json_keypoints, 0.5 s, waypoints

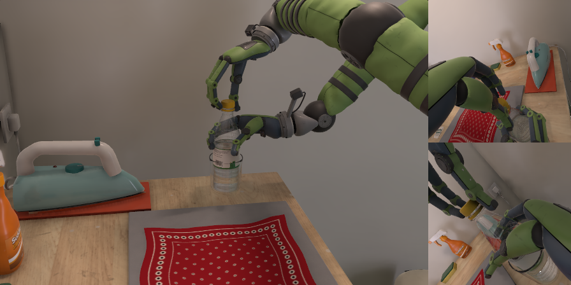R 740 133 133, 13 96 -26, 99 -13 0, 55, tips 15 3 146, 24 72 144, 6 73 145. L 755 101 222, 7 26 -96, -25 -93 -27, 46, tips 15 -10 146, 23 -71 144, 6 -71 144. Camera 187 957 543, 53 -76 -38, -81 -58 1
{"right": {"points": [724.7, 18.4, 163.7, 703.3, 138.3, 132.6, 777.4, 128.3, 133.0], "thumb": [14.8, 3.0, 146.4], "index": [23.6, 72.5, 144.0], "middle": [6.1, 73.1, 144.6]}, "left": {"points": [746.5, 70.6, 338.0, 746.6, 70.7, 213.6, 763.5, 132.2, 231.2], "thumb": [14.9, -9.9, 146.2], "index": [23.0, -71.0, 143.6], "middle": [5.8, -71.2, 144.0]}}

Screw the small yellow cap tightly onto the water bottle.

{"right": {"points": [719.3, 20.5, 163.4, 713.9, 140.2, 133.0, 772.5, 127.9, 133.1], "thumb": [16.0, 11.7, 147.7], "index": [22.2, 61.5, 141.7], "middle": [5.9, 68.4, 143.2]}, "left": {"points": [754.8, 63.1, 335.9, 755.0, 69.3, 211.6, 756.2, 132.1, 232.3], "thumb": [14.9, -9.2, 145.9], "index": [23.1, -70.9, 143.6], "middle": [5.8, -72.2, 144.0]}}
